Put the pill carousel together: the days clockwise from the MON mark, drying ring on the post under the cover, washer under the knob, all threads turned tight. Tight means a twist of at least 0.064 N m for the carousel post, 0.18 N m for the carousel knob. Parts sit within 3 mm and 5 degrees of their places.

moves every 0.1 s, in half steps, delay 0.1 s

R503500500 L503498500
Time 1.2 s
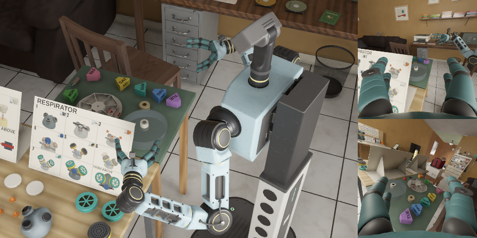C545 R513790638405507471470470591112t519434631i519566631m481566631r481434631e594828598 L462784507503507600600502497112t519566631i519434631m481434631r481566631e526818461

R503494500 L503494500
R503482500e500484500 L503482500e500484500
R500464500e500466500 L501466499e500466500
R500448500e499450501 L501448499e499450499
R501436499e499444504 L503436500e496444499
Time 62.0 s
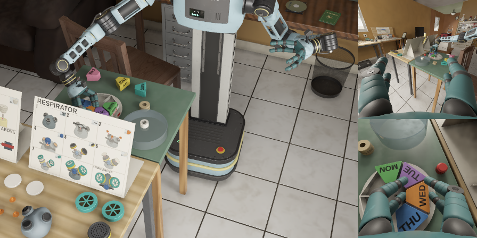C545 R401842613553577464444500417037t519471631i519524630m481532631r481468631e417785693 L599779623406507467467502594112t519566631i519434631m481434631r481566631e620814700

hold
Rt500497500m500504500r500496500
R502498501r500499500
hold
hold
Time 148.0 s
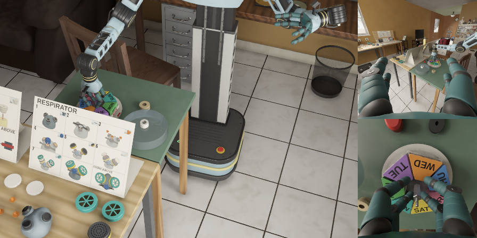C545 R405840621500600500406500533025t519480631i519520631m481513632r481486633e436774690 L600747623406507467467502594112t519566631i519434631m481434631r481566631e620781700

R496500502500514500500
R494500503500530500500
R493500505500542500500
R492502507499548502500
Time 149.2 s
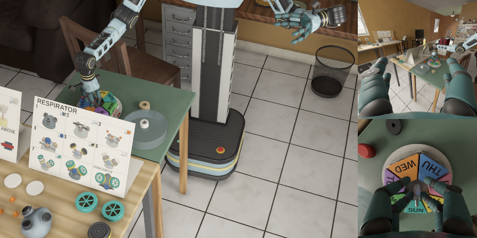C545 R402840623500600500446500584025t519480631i519520631m481513632r481486633e439776690 L599747623406507467467502594112t519566631i519434631m481434631r481566631e620781700

R495502509500550500500
R497502510502546501500
R498500508502534501500
hold
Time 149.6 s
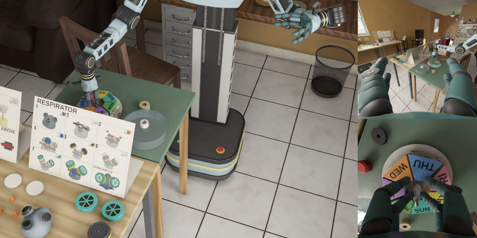C545 R402840624500600500470500596025t519480631i519520631m481513632r481486633e440776690 L599747623406507467467502594112t519566631i519434631m481434631r481566631e620781700

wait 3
Rm500492497r500510497
Rm500497499r500503499
Rt500499500i500501500m500501500r500499500
Rt500496500i500504500m500503500r500497500
Rt500494500i500506500m500505500r500496499
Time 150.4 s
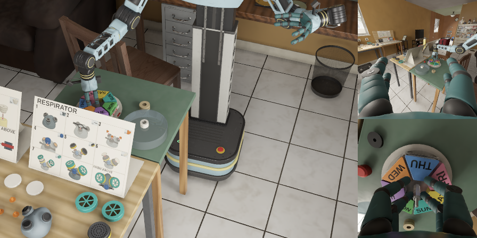C545 R402840625500600501476499597026t519479631i519521631m481514633r481483634e441777690 L599747623406507467467502594112t519566631i519434631m481434631r481566631e620781700

Rt500485500i500516500m500522498r500478497
Rt500477500i500524500m500530498r500470497
Rt500484500i500518500m500524499r500477498
Ri500509500m500513499r500489499
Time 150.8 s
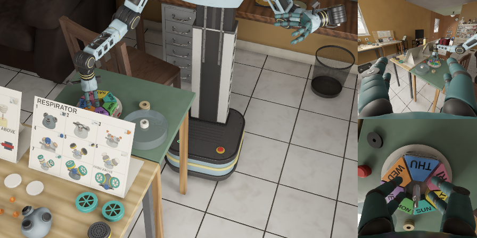C545 R401840625500600501476499597064t519459632i519539632m481536632r481461632e441777690 L599747623406507467467502594112t519566631i519434631m481434631r481566631e620781700

hold
R501496503
R501482503
R501466503r500501500
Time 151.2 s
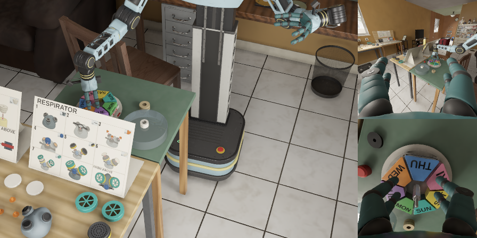C545 R401840625500600501476499597072t519456631i519544631m481544631r481456631e441777690 L599747623406507467467502594112t519566631i519434631m481434631r481566631e620781700

R499448502
R499442502
R499454502
hold
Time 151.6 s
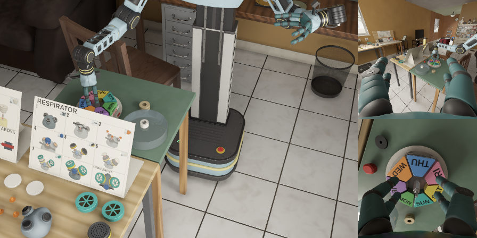C545 R401832625500600500476500597072t519456631i519544631m481544631r481456631e440777691 L599747623406507467467502594112t519566631i519434631m481434631r481566631e620781700

R502490501
hold
hold
hold
R520482502497488510500e502510522
